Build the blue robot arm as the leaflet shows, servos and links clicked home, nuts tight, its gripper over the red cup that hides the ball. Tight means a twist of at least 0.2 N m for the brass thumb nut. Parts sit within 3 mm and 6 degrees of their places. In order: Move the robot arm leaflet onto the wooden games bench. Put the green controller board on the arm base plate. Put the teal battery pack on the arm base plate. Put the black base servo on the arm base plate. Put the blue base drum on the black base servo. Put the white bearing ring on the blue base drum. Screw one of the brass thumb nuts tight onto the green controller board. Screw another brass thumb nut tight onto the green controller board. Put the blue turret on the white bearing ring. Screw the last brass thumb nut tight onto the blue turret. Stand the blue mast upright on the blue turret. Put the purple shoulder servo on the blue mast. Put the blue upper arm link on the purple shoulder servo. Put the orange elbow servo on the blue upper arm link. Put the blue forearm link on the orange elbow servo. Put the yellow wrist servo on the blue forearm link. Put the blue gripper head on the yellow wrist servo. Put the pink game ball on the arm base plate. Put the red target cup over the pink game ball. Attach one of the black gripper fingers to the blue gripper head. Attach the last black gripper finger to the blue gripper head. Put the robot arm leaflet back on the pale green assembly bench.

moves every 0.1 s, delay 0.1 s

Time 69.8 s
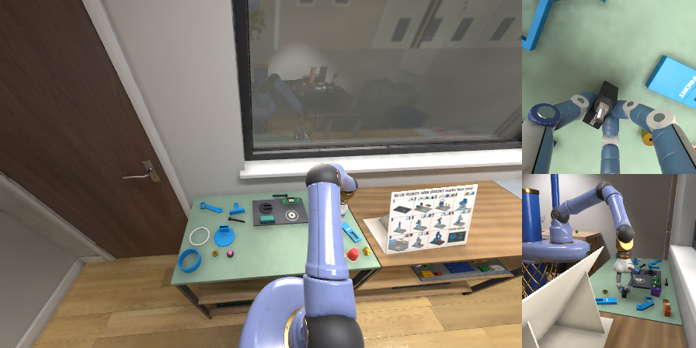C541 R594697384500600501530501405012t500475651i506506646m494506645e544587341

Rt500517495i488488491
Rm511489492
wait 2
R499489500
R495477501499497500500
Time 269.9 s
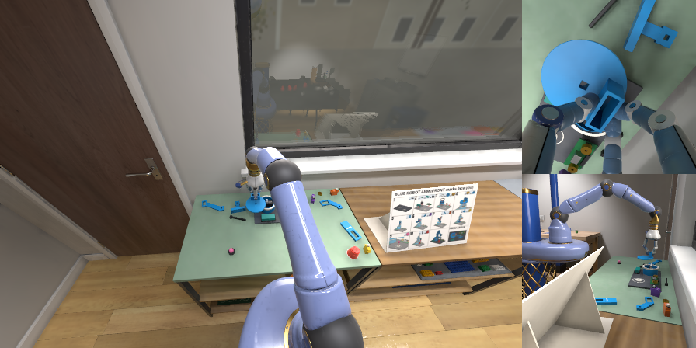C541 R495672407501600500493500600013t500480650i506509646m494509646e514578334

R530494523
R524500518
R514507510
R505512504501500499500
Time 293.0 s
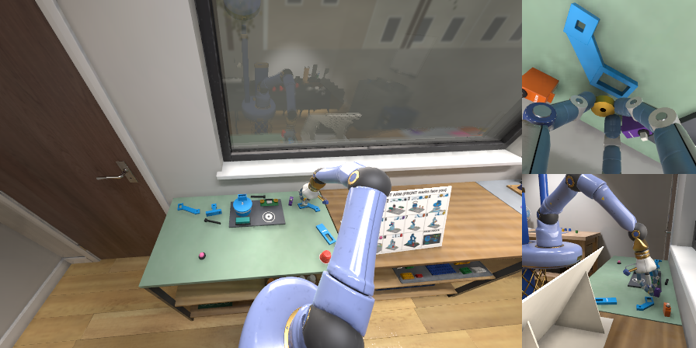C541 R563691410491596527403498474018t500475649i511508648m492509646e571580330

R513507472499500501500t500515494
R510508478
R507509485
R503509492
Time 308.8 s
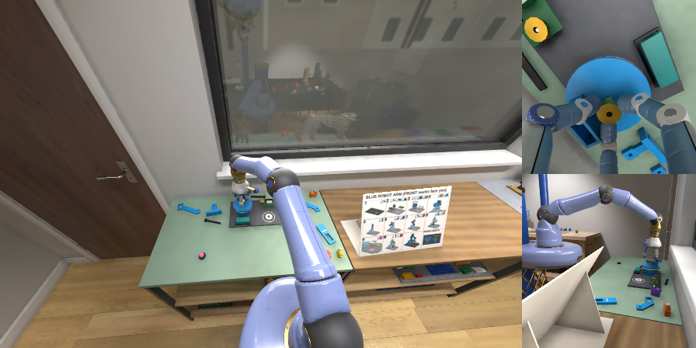C541 R475683403501600499417500444020t500482646i516509646m484509646e516591341

hold
hold
R500498500501500500500
R500497499502500501500
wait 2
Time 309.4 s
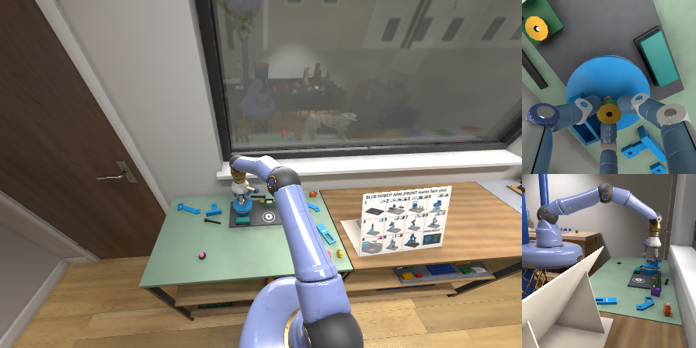C541 R474682403500600501418501443020t500482646i516509646m484508646e516589340

hold
hold
R501502500
R501503500
R500504500
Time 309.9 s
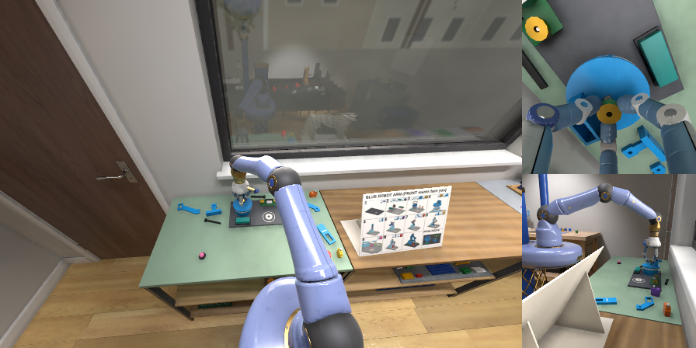C541 R475683403500600501417500444020t500482646i516509646m484508646e517589340

R500504500
R500499500
R500499500
hold
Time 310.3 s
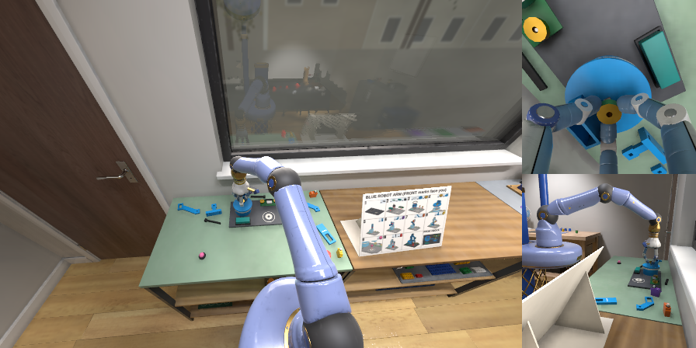C541 R475683403500600501417501444020t500482646i516509646m484508646e516589340

hold
hold
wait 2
R500500499502497500500
R500500498506495501500
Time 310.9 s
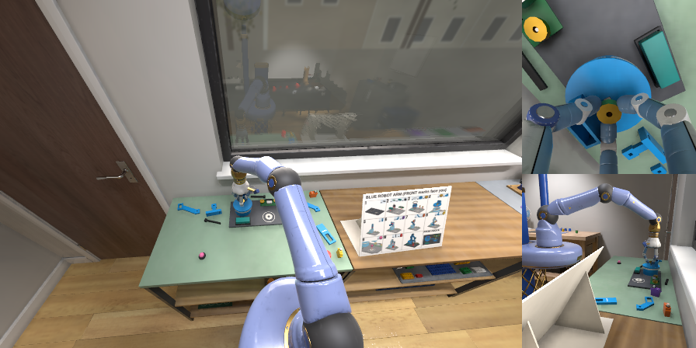C541 R475683403500600501418501443020t500482646i516509646m484509646e516589340

R500500498505496501500
R500500499i490493495m508497497
R500501500
R500501500
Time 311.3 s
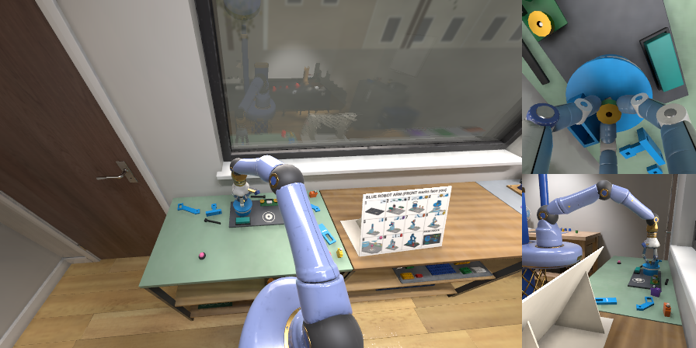C541 R475684403499600506421503439020t500482646i516509646m484508646e518586339

R500501500
hold
R500501500
hold
hold
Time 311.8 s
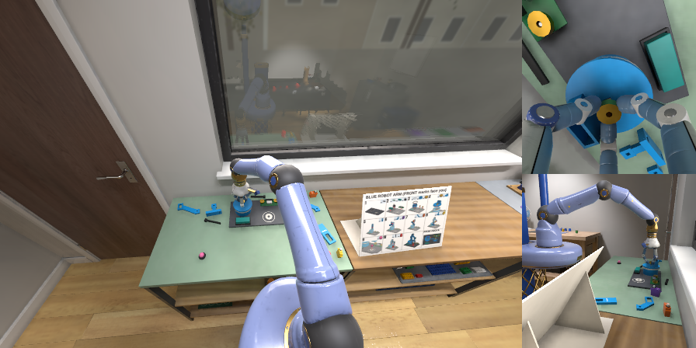C541 R475684403499600506421503439020t500482646i516509646m484509646e518586339

hold
Rt501506497i491494495m507497497
Rt500503499i496498498m503499499
Rt500499500i501500500m499500500
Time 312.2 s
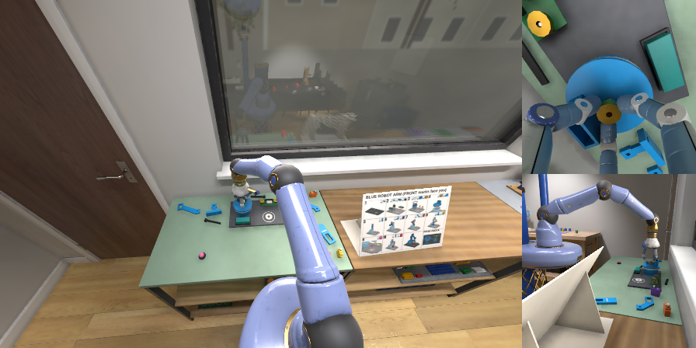C541 R475684403499600506421503439020t500482646i516509646m484509646e518586339

Rt500499500i501500500m499501500
Rt500498500i501501500m499501500
Rt500497500i502501500m498501500
Rt500496500i503502500m497502500
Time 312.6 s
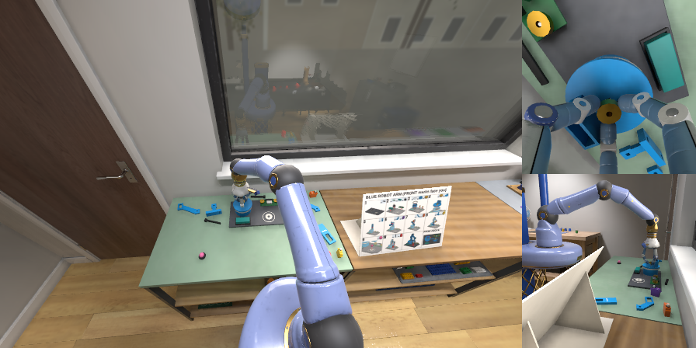C541 R475684403499600506420503439024t500480646i518510646m482510646e518586339

Rt500496500
Rt500496500
R500500500
hold
hold
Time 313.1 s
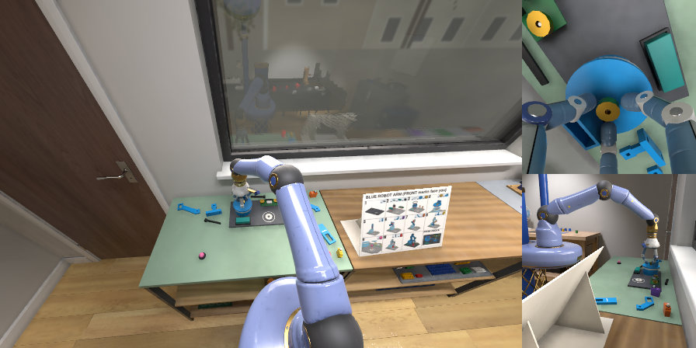C541 R475684403499600506421503439031t500475646i520512646m480511646e518586339

R500492500
R500484500t500501501
R500481500
R500482500t500501500
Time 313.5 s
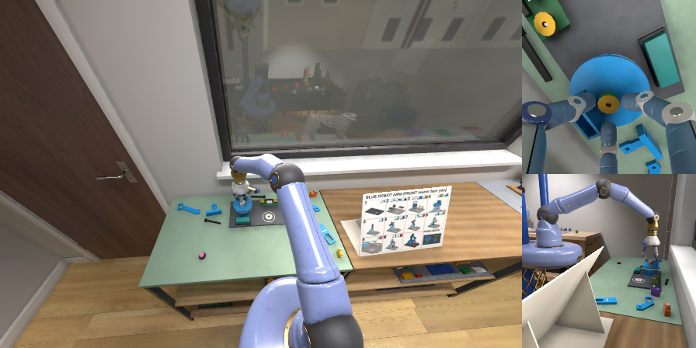C541 R475680403499600506421503439031t500476647i520512646m480511646e518584339

R500484500
R500487500m499501500
R500493500t500499500i501501500
hold
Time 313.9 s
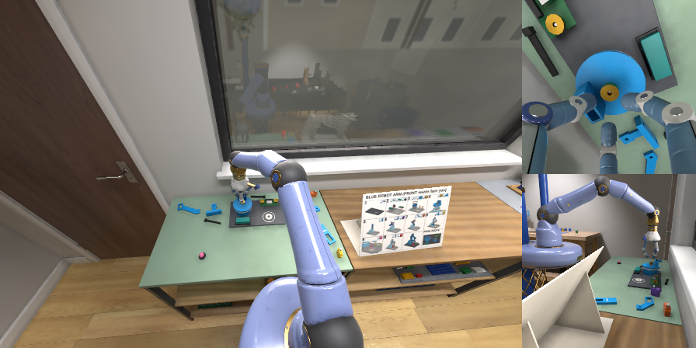C541 R475674403499600506420503439031t500476646i520512646m479512646e519581337

hold
hold
R493500511505501500500t500494500i505503500m495503500
R486500522509503500500t500488500i510506500m490506500
R483501526510503501500t500484500i514508500m486508500
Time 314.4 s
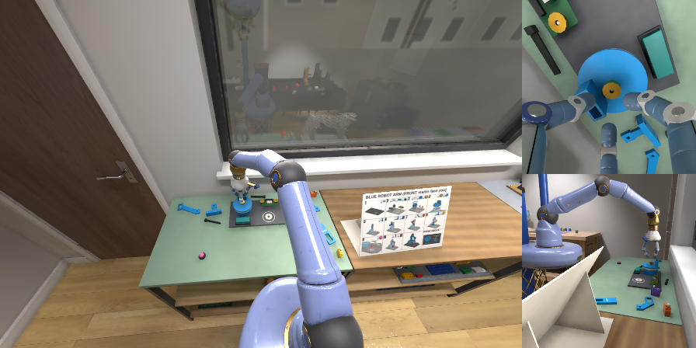C541 R473674405499600509420505440036t500474646i522513646m478513646e517582337

R485502525510503501500t500483500i516509500m485509500
R491507516507503501500t500486500i513508500m487508500
R496511508m491505500
R499508503502500500500
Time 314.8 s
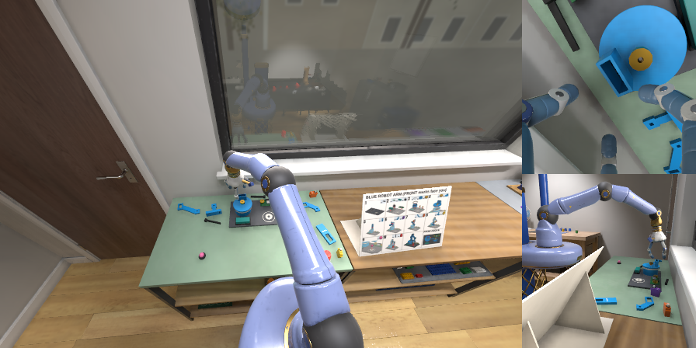C541 R467675415499598521417511445075t500454647i539523646m461522647e512587338

Ri502501500
hold
R500500500
R502500499
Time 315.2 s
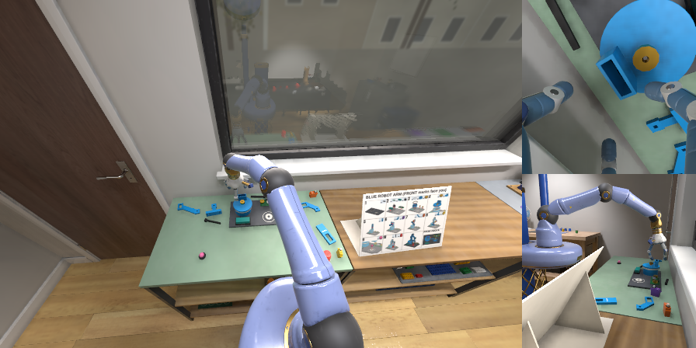C541 R467677416499597523417512445083t500450647i543525646m457525647e511588338

R513501494
R525502491
R528503500
R524505510
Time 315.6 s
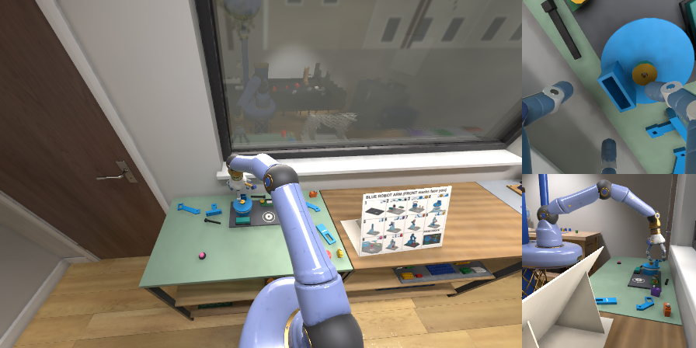C541 R473678414499597523418512445084t500450647i543525646m457525647e515584338

R514508511
R505509505
R496506498
R492503493
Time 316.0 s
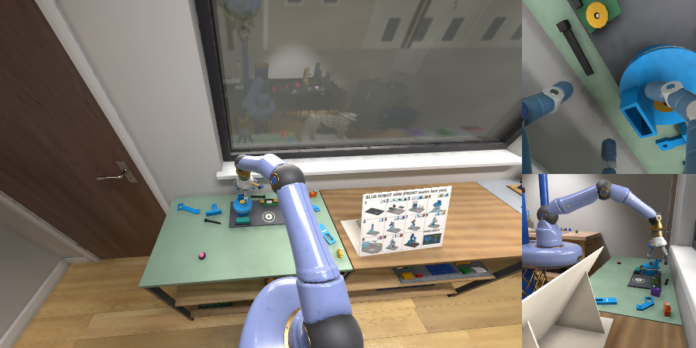C541 R479681417499597523418512445084t500450647i543525646m457525647e518586339

R493501490
R495501488
R493501489i503507501
R491501491
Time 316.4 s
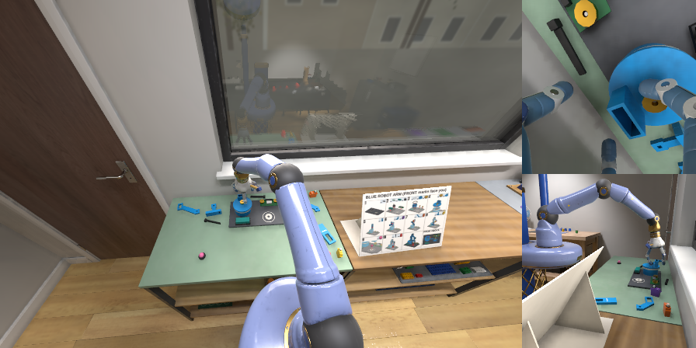C541 R477682413499597523418512445081t500450647i542519646m457525647e517583338

R488500495i502508500
R487499499i499507500
R488499503i496506500
R491500507i495504500
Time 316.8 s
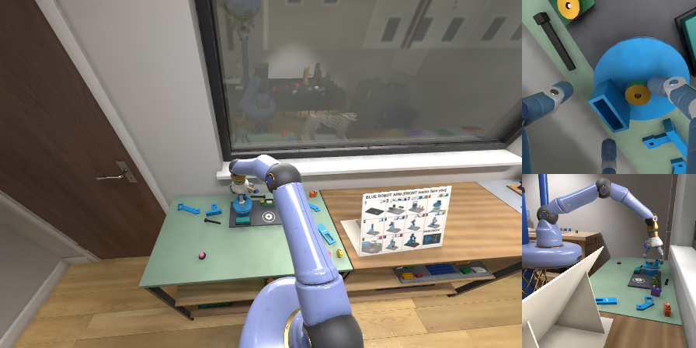C541 R473682411499597523418512445087t500450647i548526647m457525647e515584338

R495500509i495501500
R497499510i496499500
R494496506i499497500
R492493501i499496500
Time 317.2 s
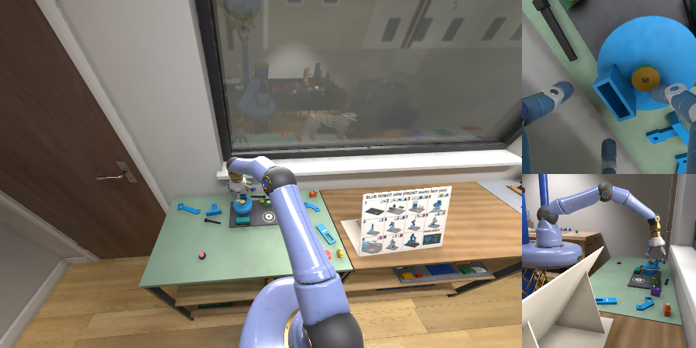C541 R470682415499597523418512445086t500450647i543530647m457525647e513588339

R504491495i500496500
R520491493
R528496501
R525503510i501499500
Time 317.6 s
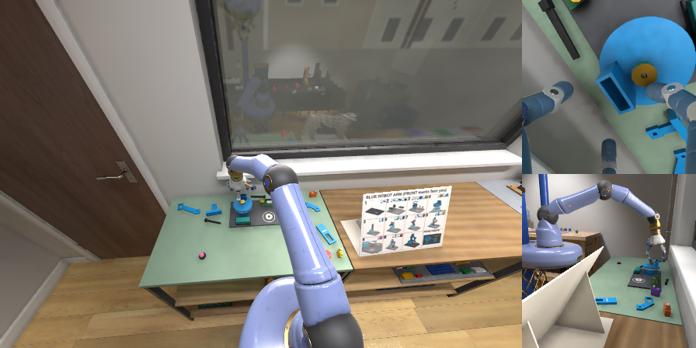C541 R472678414499597523417512445084t500450647i543526647m457525647e515584338

R515508511
R505509505
R496506498
R492503493
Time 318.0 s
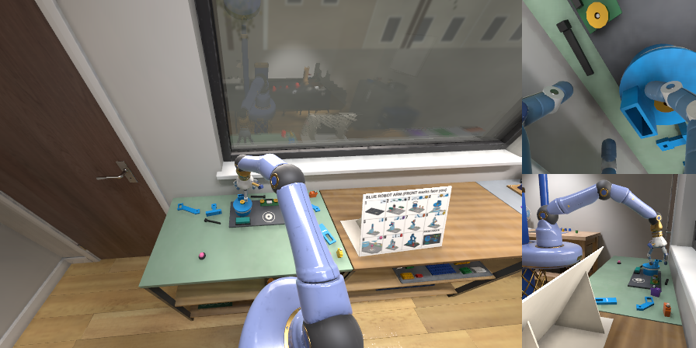C541 R479681417499597523417512445084t500450647i543525647m457525647e518586339

R493502490
R495501488i501505500
R493501488i502506500
R491501491i502507501
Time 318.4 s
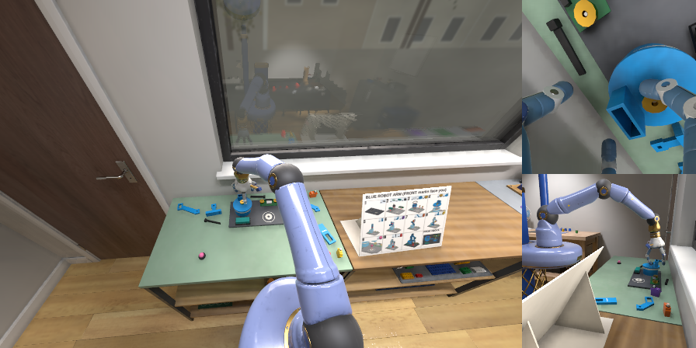C541 R477682414499597523418512445081t500450647i542519646m457525647e517584338

R488500495i502508501
R487499499
R488499503i496506500
R491500507i495504500
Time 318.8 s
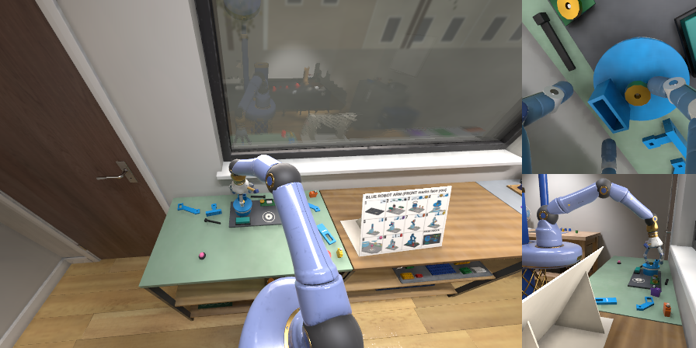C541 R473682411499597523418512445087t500450647i548526647m457525647e515584338

R495500509i495502500
R497499510i497498500
R494496506i499496500
R490493502i499496500
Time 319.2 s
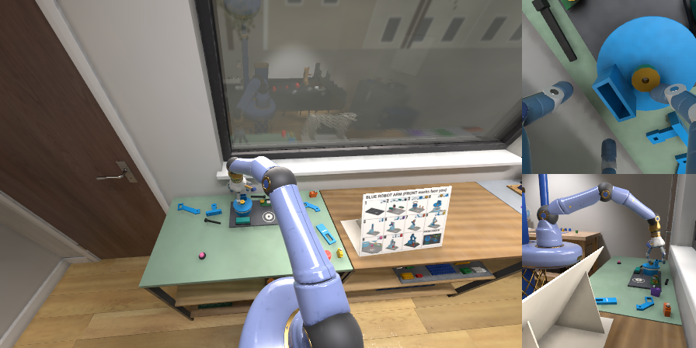C541 R470682415499597523417512445086t500450647i543530647m457525647e513588339

R492495500i500496500
Ri500498500
R500500500
hold
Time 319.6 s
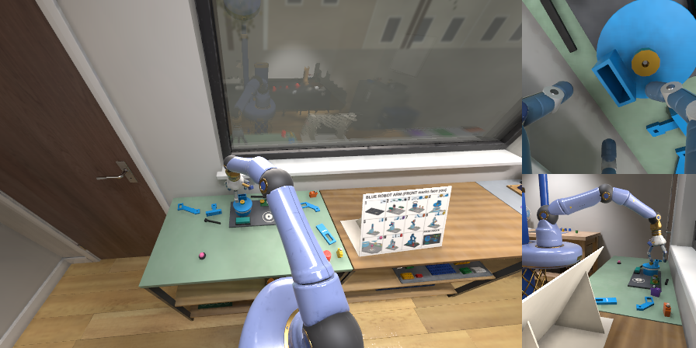C541 R467680415499597523417512445084t500450647i543525647m457525647e511589339

R502499499
R513496495
R524493492
R528496500
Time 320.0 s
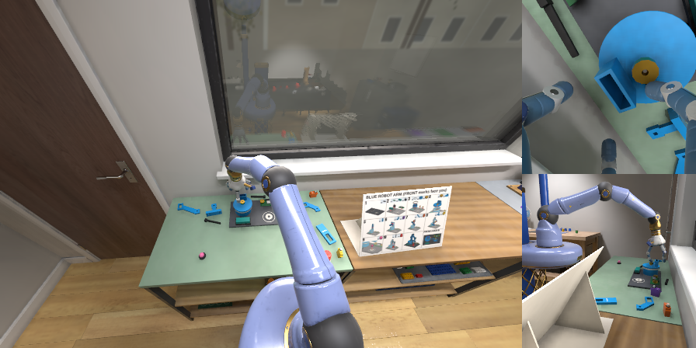C541 R471679414499597523417512445083t500450647i541528647m457525647e513587338

R525502510i502498500
R514508512
R504509506
R496506498
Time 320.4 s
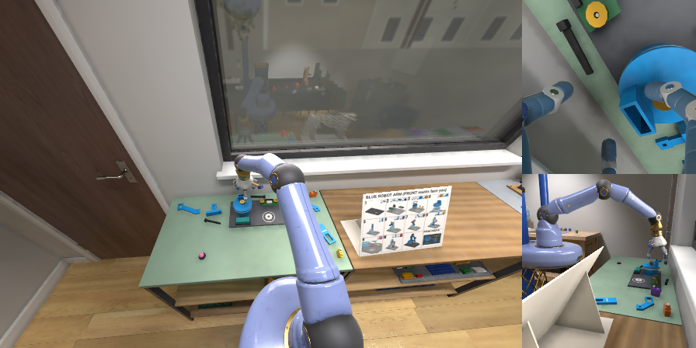C541 R479681417499597523417512445083t500450647i543525647m457525647e518585339

R492503493
R494502489
R495501488i502506500
R493501489i504507500
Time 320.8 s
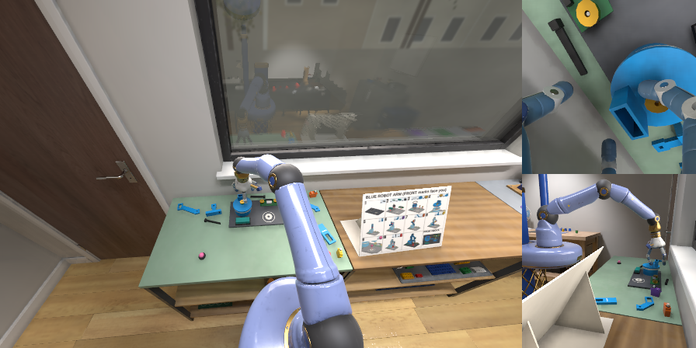C541 R477682414499597523418512445080t500450647i541519646m457525647e517585339

R490501491i504508500
R488500494
R487500498i500507500
R488500504i496506500
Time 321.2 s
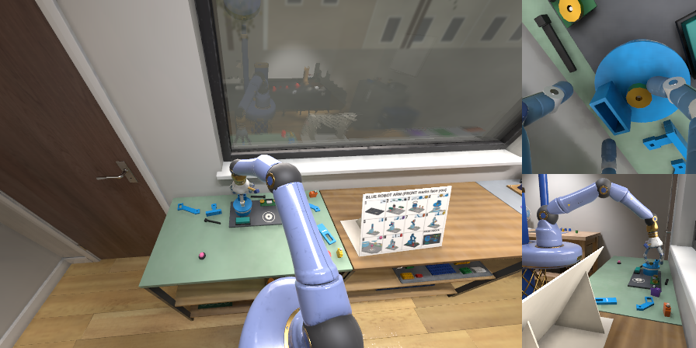C541 R474682411499597523418512444086t500450647i547525646m457525647e516583337

R491500507i496503500
R495500509
R498498510i498497500
R494495506
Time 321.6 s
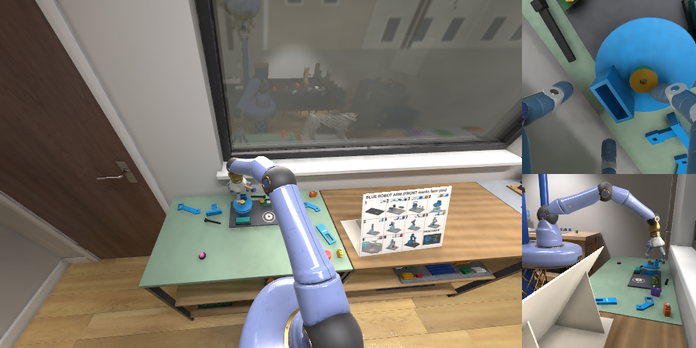C541 R470682414499597523418512445086t500450647i544530646m457525647e513587338

R492493501i499495500
R504491495i499496500
R520491493i500498500
R528496500
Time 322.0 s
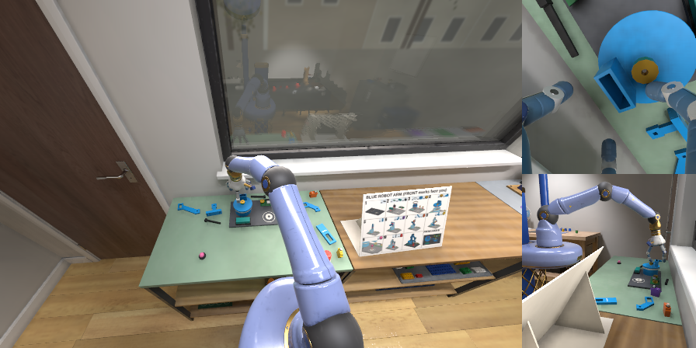C541 R471679414499597523417512445084t500450647i543526646m457525647e513587338

R525503510
R514508511
R504509505
R496506498
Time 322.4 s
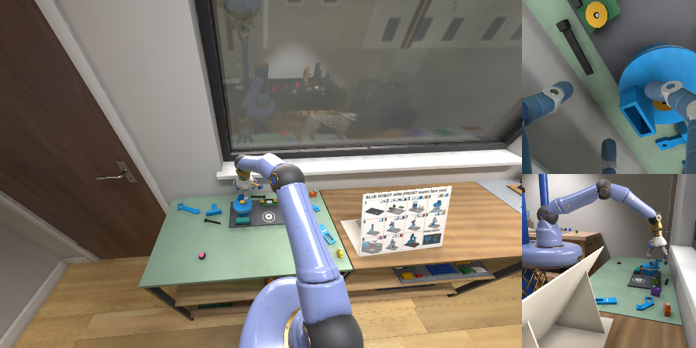C541 R479681417499597523418512445084t500450647i543525646m457525647e518585339

R492503493
R494501490
R495500489i500504500
R494500489
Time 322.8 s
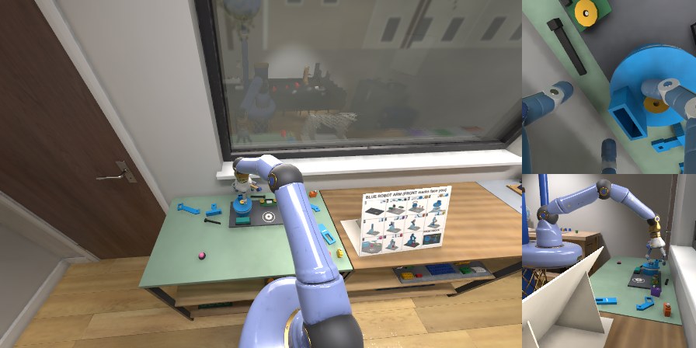C541 R477682414499597523418512445082t500450647i544520646m457525647e517585338

R491500491i500506501
R488500495i500506501
R487500499i498506501
R488500504i495505500
